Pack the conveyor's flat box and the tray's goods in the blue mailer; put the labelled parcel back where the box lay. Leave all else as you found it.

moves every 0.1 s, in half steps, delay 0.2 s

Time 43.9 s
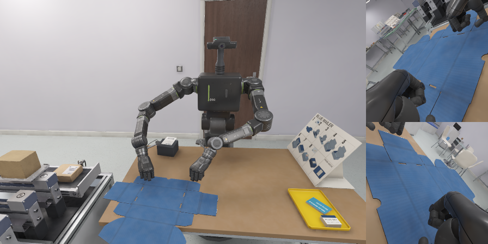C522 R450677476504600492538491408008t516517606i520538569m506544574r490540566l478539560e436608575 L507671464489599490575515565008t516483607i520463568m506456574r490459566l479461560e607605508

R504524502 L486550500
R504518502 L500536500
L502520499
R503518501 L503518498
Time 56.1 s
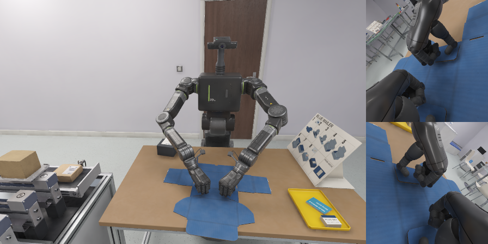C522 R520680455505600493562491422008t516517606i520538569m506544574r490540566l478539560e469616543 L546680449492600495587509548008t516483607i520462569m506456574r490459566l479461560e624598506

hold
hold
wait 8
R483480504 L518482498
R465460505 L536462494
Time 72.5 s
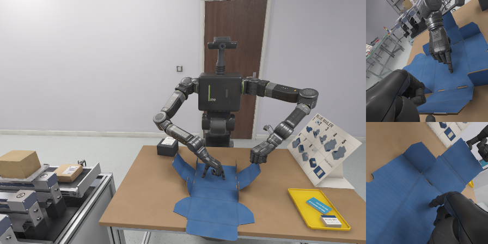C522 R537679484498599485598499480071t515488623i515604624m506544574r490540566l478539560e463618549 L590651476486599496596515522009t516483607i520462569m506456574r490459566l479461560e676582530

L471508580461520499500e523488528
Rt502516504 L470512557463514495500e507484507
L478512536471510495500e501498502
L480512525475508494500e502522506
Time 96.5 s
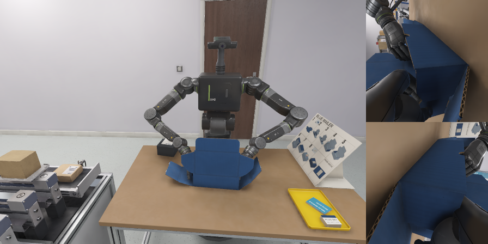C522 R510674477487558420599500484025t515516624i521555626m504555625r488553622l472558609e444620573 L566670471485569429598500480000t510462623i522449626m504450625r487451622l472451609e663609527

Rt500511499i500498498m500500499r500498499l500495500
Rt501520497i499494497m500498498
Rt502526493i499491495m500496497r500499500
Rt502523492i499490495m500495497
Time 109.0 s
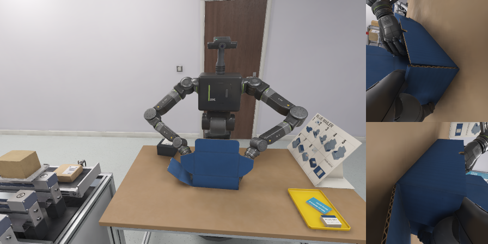C522 R510674477487558419599500484000t516533623i521545624m504545624r488546621l472549610e444619573 L568676472490580441599502486008t517457624i521434624m504435624r488434621l473431609e662609526

Lt499489496
hold
hold
hold
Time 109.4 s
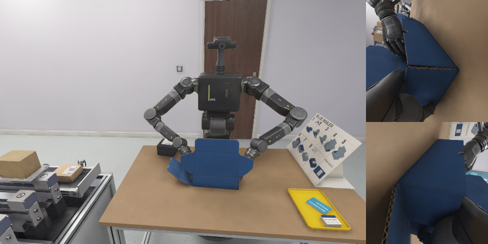C522 R510674477487558420599500484000t516533623i521545624m504545624r488546621l472549610e444620573 L568676472489579440599504486010t517458624i521433624m504434624r488434621l473431609e662609527

hold
R501500497500500500500 L501500497500500500500
hold
Rt503524490m501490493r500499500 Lm500501500
Lt500490496
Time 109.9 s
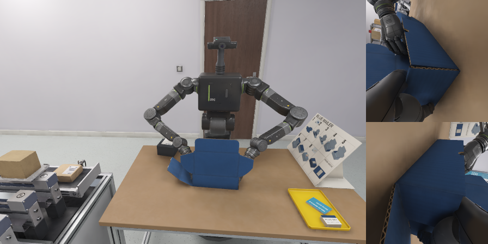C522 R510673477487558420599501484000t516533623i521545624m504545623r488545621l472549610e444619573 L568676472491581442599502487008t516456623i521433624m504434624r488433621l473431609e662608526

hold
Rt502520494i498489495m500492495 Lt500487495i500502500m500502500
R502496499500500500500t501508498i499496498m500497498 L501510502t502478490i500507499m500505499r500502500l500501500
R504492500503500501500t500499500i500501500m500501500r500501500 L501516502t502473486i500509497m500506498r500503499
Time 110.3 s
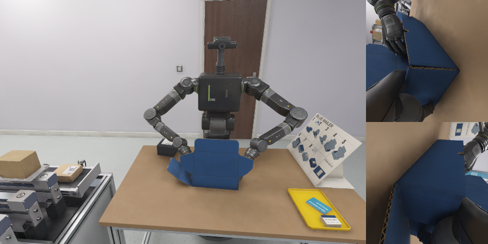C522 R510673477487558420599500484000t516533623i521545624m505545623r487545621l472549610e444619573 L568676472490580441599503487008t516456623i521433624m504434624r488433621l473431609e662609526

Rr500502500l500502500 L499516503
R502496499t500499499i500502501m500502500r500503500l500503500 L499516503t503472486i499507498m500506498r500503499l500501500
R501494497t500499499i500505501m500503500r500503500l500503500
R499486498t500497500i501508502m500507501r500506500l500505500 Li500508498r500502500
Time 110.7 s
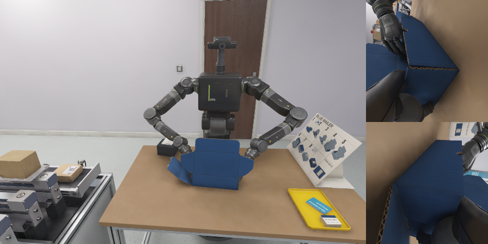C522 R511672477487559420599501484001t517529624i521545624m505546623r488547621l472550609e444618572 L568676472489580441599504487004t516455623i521436623m504435624r488434621l473432609e662609526

R501458509t499491501i500519501m500517502r500517501l500516500 Ll499501500
R500430519t498485501i500523502m499520502r500521501l500521500
R499414524499500498500t499484501i500525500m499520501r500522500l500518500 Lr500503499l500502500
R496416527501502497500t500484500i500517500m499518500r500519500l500518500
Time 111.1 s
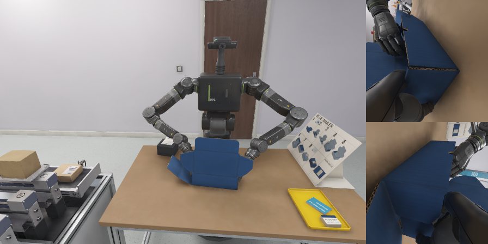C522 R511666478487559420599501484020t516523624i521557626m505559625r487559621l472562610e442616572 L568676472489580442599504487004t516455623i521436624m503435624r488434621l473433609e662609526

R482426528510508489500t500491500i500514499m500514500r500514500l501512500
R467440530519514481500t500497500m500509500l501508499
R457456530523516476500t500502500l501504499
R456468528523516476500t500504500
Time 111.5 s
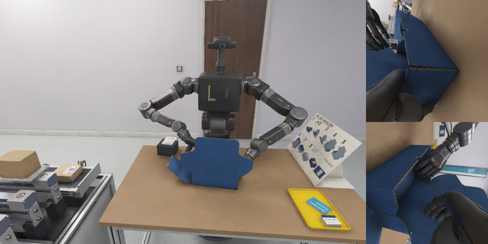C522 R507648485487565425597494478061t515506624i521582625m504582625r487583622l472584610e434604577 L568676472489580442599504486004t516455623i521436624m503435624r487434621l473433609e662608526

R453474527523516476500l500501500
R452478526524516475500t500502500 L503516501
R447486524524516475500
R437494524525516477500
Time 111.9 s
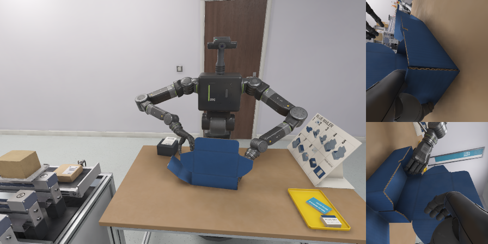C522 R499643492491577437593483466059t515509624i521583625m504583625r487584622l473586609e429597584 L568676472489580441599504486004t516455623i521436624m503435624r487434621l473433609e662608526

R424512522525516477500
R413526520523518476500
R408536519523518476500
R408542519522516479500
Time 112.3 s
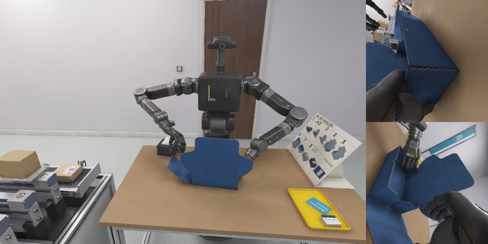C522 R484644498500588453584474451058t515510624i521583625m504583625r487584622l473586609e425588593 L568676472489580441599504486004t516455623i521436624m503435624r487434621l473433609e662608526

R425550512517512482500
R449560506513508487500
R474566500507504493500
R495566496
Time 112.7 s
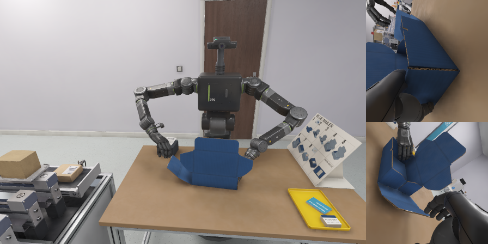C522 R465656502510594466573470438058t515510624i521583625m504583625r487584622l473586609e424588600 L568676472489580441599504486004t516455623i521436624m503435624r487434621l473433609e662608526

R504544495
hold
hold
hold
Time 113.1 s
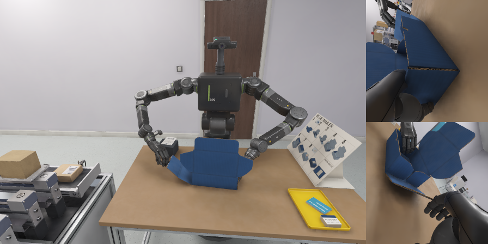C522 R464665501511594467572470438058t515510624i521583625m504583625r487584622l473586609e426594598 L568676472489580441599504486004t516455623i521436624m503435624r487434621l473433609e662608526

hold
hold
R502498499
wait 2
R521488496500498500500
R538476492497496499500
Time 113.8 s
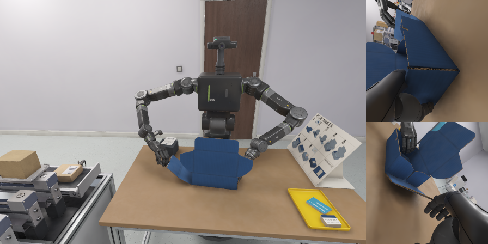C522 R465665501511594467572470438058t515510624i521583625m504583625r487584622l473586609e426593598 L568676472489580441599504486004t516455623i521436624m503435624r487434621l473433609e662608526

R546468490496494500500
R547464489496494500500
R549460488494492499500
R549462488494488499500
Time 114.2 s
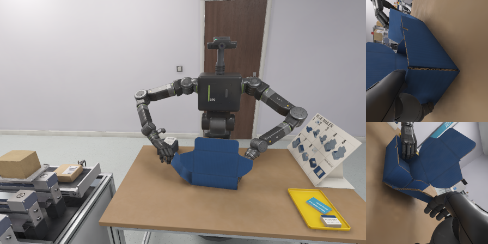C522 R473659500512593465574468441058t515510624i521583625m504583625r487584622l473586609e425592596 L568676472489580441599504486004t516455623i521436624m503435624r487434621l473433609e662608526

R549468488491484501500
R552472486488482503500
R553476483487484501500
R555480482487484501500
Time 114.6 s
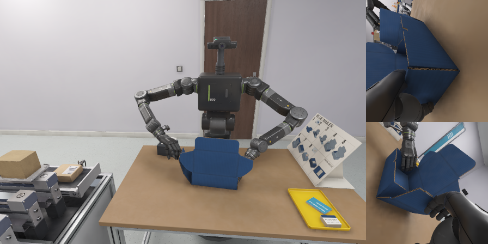C522 R484652497515590460581465452058t515510624i521583625m504583625r487584622l473586609e426593592 L568676472488580441599504486004t516455623i521436624m503435624r487434621l473433609e662608526

R556484481486484504500
R555486479484484505500
R554494477485484507500
R556502476486484511500
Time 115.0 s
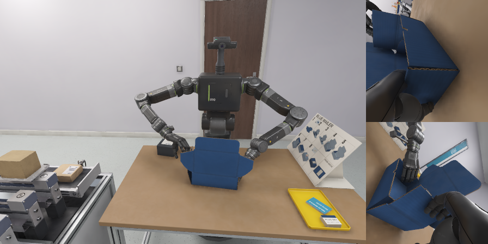C522 R497648492518586453587463466058t515510624i521583625m504583625r487584622l473586609e428596586 L568676472488580441599504486004t516454623i521436624m503435624r487434621l473433609e662608526

R554512477486484516500i500501500e519506448
R552524477486486519500
R544534477485488521500
R537544479485488524500i500503501
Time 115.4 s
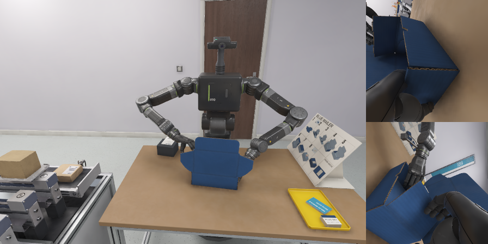C522 R508650487515583445593470481057t515510624i521581625m504583625r487584622l473586609e432599575 L568676472488580441599504486004t516455623i521436624m503435624r487434621l473433609e662608526

R521552482484488527500i500504501
R511556484484490527500
R504536491489494516500i501502500
hold
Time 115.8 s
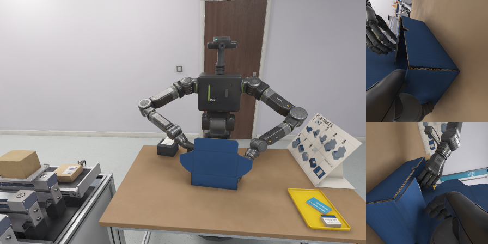C522 R513661483505577437599487492059t515510624i520585626m504583625r487584622l473586609e437603568 L568676472489580441599504486004t516455623i521436624m503435624r487434621l473433609e662609526

R499500498i501500500
Ri500499500
R500502500501502502500t500503500m500497500r500497500l500497500
R499516506508512505500t500505500i500497500m500495500r500495500l500495500e508528509
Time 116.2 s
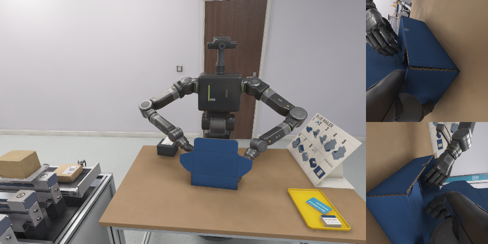C522 R513662482504576435599489493060t515510624i521586626m504583625r487584622l473586609e437603568 L568676472489580441599503486004t516455623i521436624m503435624r487433621l473433609e662609526

R495532508514522510500t500505500m500495500r500495500l500495500e516548514
R492540505515518512500t500504500i500497500m500495500r500495500l500495500
R489540502515508512500t500504500i500501500m500495500r500495500l500495500
R492540498516500511500t500504500m500495500r500495500l500495500
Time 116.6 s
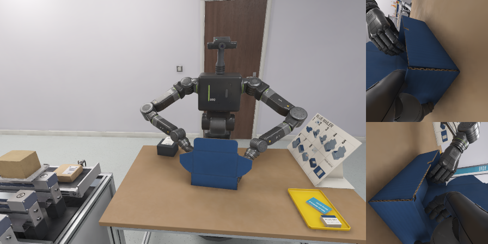C522 R512668484492581442598496481051t515515624i521584626m504577625r487578622l473580609e440610569 L568676472489580441599503486004t516455623i521436624m503435624r487433621l473433609e662609526

R492536498515500509500t500504500m500499500r500495500l500495500
R494526499513500506500t499504500r500495500l500495500
R496514498511500502500t499504500i500501500m500501500r500495500l500495500
R498506497t500504500r500495500l500495500
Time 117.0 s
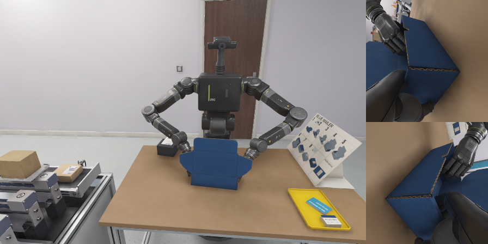C522 R510676484487586451598504481046t515520624i521585626m504576626r487572622l473573609e442611565 L568676472489580441599504486004t516455623i521436624m503435624r487433621l473433609e662609526

R499502498503500501500t500504500r500499500l500495500
Rt500504500i501501500r500501500l500495500
R499500498t500504500l500495500
Rt500504500l500495500
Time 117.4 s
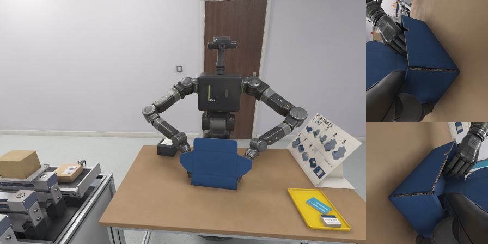C522 R510676484487588454598505481042t515524624i520586626m504576626r487570622l472567609e443610564 L568676472489580441599503486004t516455623i521436624m503435624r487433621l473433609e662609526

R497498499t500504500l500495500
Rt500504500l500495500
Rt500504500i500501500l500498500
Rt500503500l501500500
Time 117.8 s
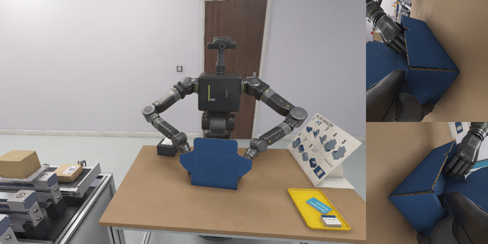C522 R509676484487588454598505481037t515529624i521586626m504577626r487571622l472561610e443610564 L568676472489580441599504486004t516455623i521436624m503435624r487433621l473433609e662609526

R497498499t500502499i500499500m500498499r500505500l500513500
Rt501514496i500492500m500495499l500517500
Rt502524491i500485499m500491498
R500498500t503526488i500485498m500489497
Rt503526489i500488498m500487497r500495499l500501500
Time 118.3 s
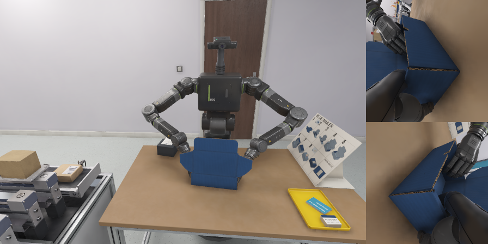C522 R509676484486588454598505481030t515534624i521582626m504576625r487575622l472575610e442610564 L568676472489580441599504486004t516455623i521436624m503435624r487433621l473433609e662609526

R504496500
hold
Rr500497500
Ri500494499r500498500
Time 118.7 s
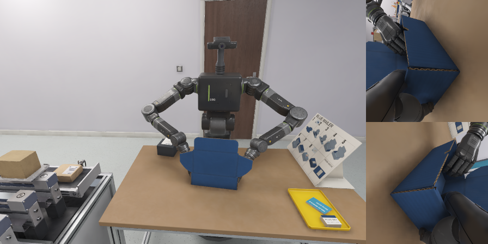C522 R508676484486588454598505481020t515539623i521575625m504572625r487571621l472578610e442609565 L568676472489580441599504486004t516455623i521436624m503435624r487433621l473433609e662609526

R507496500t503524489i500493499m501489497r500497500
Rr500497500
Ri500493499
Rm500490497r500501500
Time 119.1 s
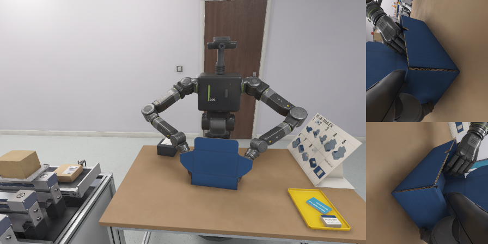C522 R507676484486588454598506481016t515540622i521572625m504570625r487569621l472578610e442609565 L568676472488580441599504486004t516455623i521436624m503435624r487433621l473433609e662608526

Rr500502500
R509496499500500500500i500496499
R507496500500500504500r500499500
R506496501502500506500t503524489i500495499m500490497r500497499
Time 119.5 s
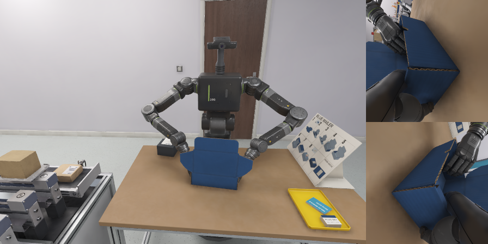C522 R507676484486588454598506481013t515541622i521570624m504568625r487569621l472578610e442609565 L568676472488580441599504486004t516455623i521436624m503435624r487433621l473433609e662608526

R504498500
R503498501t502522490i500494499r500497500
R501498502t502522490i500494499m501489497
R501498502i500494499
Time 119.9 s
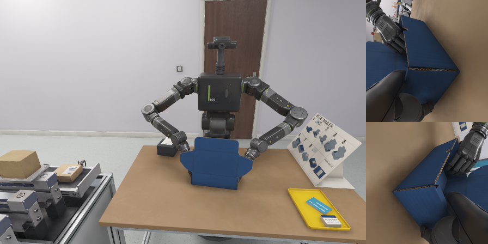C522 R507676484483587455598509481010t516543622i521570624m504567625r487567621l472578610e442609564 L568676472488580441599504486004t516454623i521436624m503435624r487433621l473433609e662608526

R500498500m501489497r501497499
Rt502520490i500495499m500489496r501496499
Rm500489496r500497500
Rr500498500
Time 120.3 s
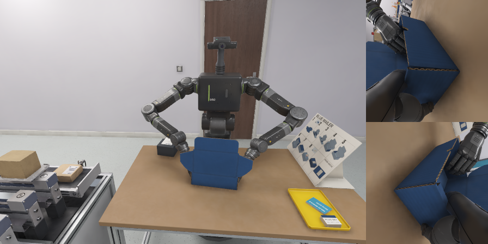C522 R506676485483588455598509481005t515546621i521567624m504565625r488565621l472578610e442609565 L568676472488580441599504486004t516454623i521436624m503435624r487433621l473433609e662608526

Rt503520490r500497499
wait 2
R503504501491500496500t502516494i500499500m500490497r500498500l500501500
R504510502482498495500t502512495i500501500m500491497
R502514503479498492500t501511496i500502500m500492497
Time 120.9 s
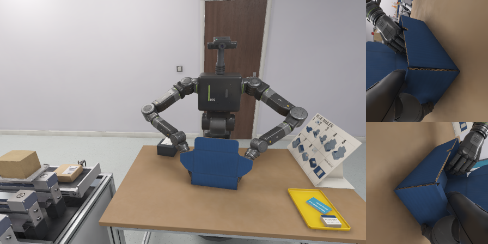C522 R506676485483587453598508480005t515546622i521566624m504565625r488565621l472578610e442609565 L568676472488580442599504486004t516454623i521436624m503435624r487433621l473433609e662608526

R502516503477500491500t500509496i500501500m500494497r500500499l500501500
R500522504480500491500t499509496m500496498r500501500l500502500
R499528506481498493500t499513495i500501500m500499499r500501500
R497530507t499513495
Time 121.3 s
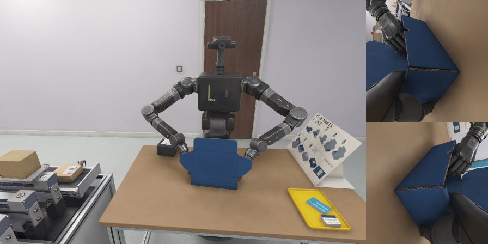C522 R507676484488581442598499479009t518541624i521568624m504562624r488564621l472579610e441612570 L568676472489580441599504486004t515455623i521436624m503435624r487433621l473433609e662609526

R495532508489496502500l500502500
R496532505
Rt499513495
Ri500501500l500502500
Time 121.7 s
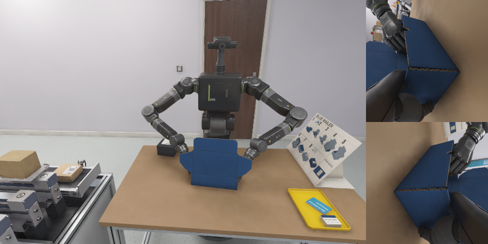C522 R507676484489579440598497478010t518540624i521569624m504562624r488564621l472582610e441613572 L568676472489580441599504486004t515455623i521436624m503435624r487433621l473433609e662609526

hold
R496528505t499512496m500500501 Lt503479490i499506498m501505498r500502500
R499514503496498500500t498504498i500503501m500504501r500504501 L502508499t501493497i500502499m500502499r500501500l500501500
R502502499500500500500t498487500i500507501m500512501r500510501l500499499 L501502502497502502500t500501500i500499500m500499500r500499500l500499500
R502496496t499480501i500509501m500514501r500511501 L500498500t500501500r500499500l500498500
R501494497493498500500t499476501m500512501r500511500l500499500 L500496500t500501500i500498500m500498500r500498500l500497500
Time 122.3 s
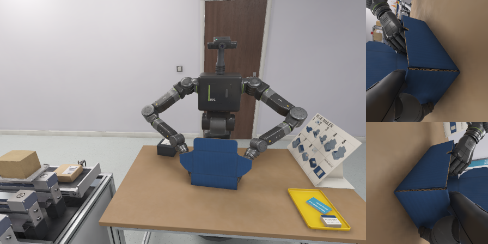C522 R507676484489581442597498478011t516540624i521570624m504563624r488565621l472584610e441613571 L568676472489580441599503486005t515455623i521436624m504434624r487433621l473432610e662609526

R498492501l500499500 L501494502t500501499i500497500m500497500r500497500l500497500
R498484504t500493499m500503500 L502484503t500507500i500493501m500494501r500494500l500495500
R501466509 L503454512t499521500i500487502m500489501r500489500l500491500
R504448514 L506424520t499526500i500482501m500485500r500487500l500488500
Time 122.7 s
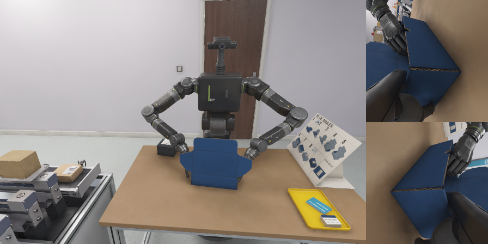C522 R508675484489580441598497478047t515516625i521579625m504578626r488579622l472582609e440613571 L568675472488580441599504486011t516458624i521433624m504432624r487431621l473430610e662609526

R504440517 L509410525500494504500t500519500m500489500r500490500
R504438517 L516408525505486508500i500494500m500496500r500496500l499497499
R504438517502506499500 L528422525513464520500i500501500m500501500r500501500l499501500
R505438518502512496500 L537438521519444533500i500503500m500503500r500503500
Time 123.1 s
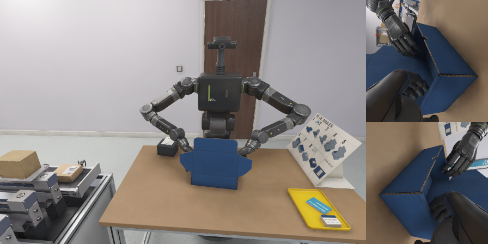C522 R508664487489580441598497478049t515515624i521579625m504579625r488580622l472582609e437609574 L569659476488580441599507489053t515484624i521414625m504416625r487416622l473417610e670603530

R506438525504524491500 L543458515522434538500i500504500m500504500r500504500
R506442527504538488500 L544470510522432538500i500504500
R504450526506546487500 L543478508522432538500i500504500
R503458524506548484500 L543482508522432538500
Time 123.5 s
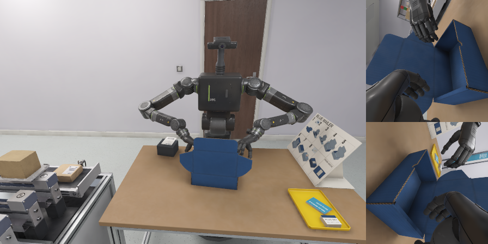C522 R509651491485582444593493465049t515515624i521579625m504579625r488580622l472582609e436609577 L577647481491585449591528532052t515485624i521418625m504420625r487419622l472418610e677609543

R502464522507552481500 L542482506524432537500e504526536
R501468521505552482500 L542482506524432537500e498524527
R501472521506550484500 L542484506522432538500e493528523
R501474521506550484500 L543486508523432540500
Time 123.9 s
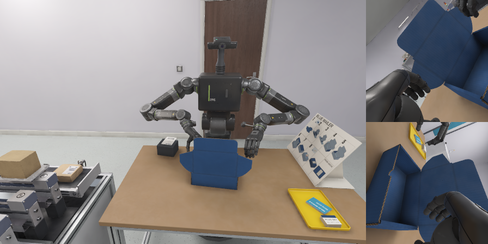C522 R509642497477587456573485433049t515515624i521579625m504579625r488580622l472582609e439615577 L587643483489591459553540575050t515485624i521421625m504421625r487420622l472418610e678614551

R503472519506550484500 L543484508524432537500
R503472519508550483500 L543484508524432537500
R501472521509550485500e543520456 L543486508524432537500
R500472519508550486500e545516452 L543486508524434537500
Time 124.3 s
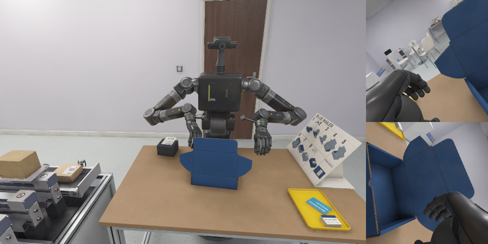C522 R509636502474592469540481410049t515515624i521579625m504579625r488580622l472582609e447622572 L596639485481593467497532595050t515485624i521421625m504421625r487420622l472418610e676621555

R500474519508550486500 L541484509524434537500
R500476519508546486500 L540488510524438534500e470528490
R500484512505528492500 L523492507516462521500e482516490
L507498503507486507500
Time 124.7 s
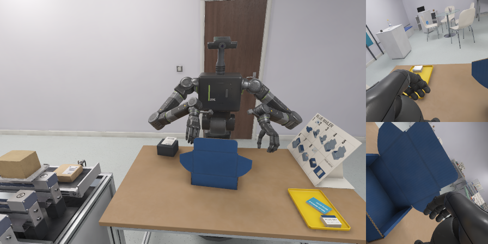C522 R509631506476595482506483402049t515515624i521579625m504579625r488580622l472582609e454625565 L605636486470591470450512586050t515485624i521421625m504421625r487420622l472418610e671626555

hold
hold
hold
hold
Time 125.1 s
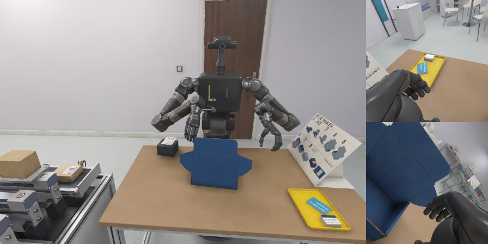C522 R509629508478597487493485401049t515515624i521579625m504579625r488580622l472582609e458626561 L608635487467590471435500576050t515485624i521421625m504421625r487420622l472418610e669628554

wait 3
Rt500498501i500503500m500501500
Rt500486501i500516498m500509499r500504500l500501500
Rt500469496i500529494m500525496r500513499l499510498
Rt500459486i500537487m500540488r500535492l498524492
